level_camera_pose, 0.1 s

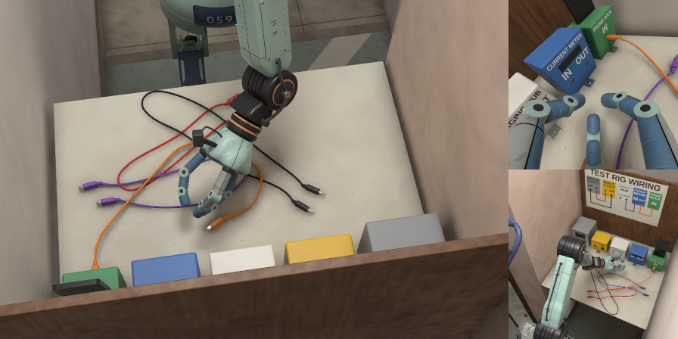R -110 1252 552, -51 49 -70, -27 68 68, 24, tips 0 -20 146, 17 10 146, -17 10 146. Base. Camera 1328, -1 90 45, 100 1 0
R472813388449549430473568568024t500500500i500500500m500500500 B500500500

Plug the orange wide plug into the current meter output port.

R481814389452556432495575566024t500501500
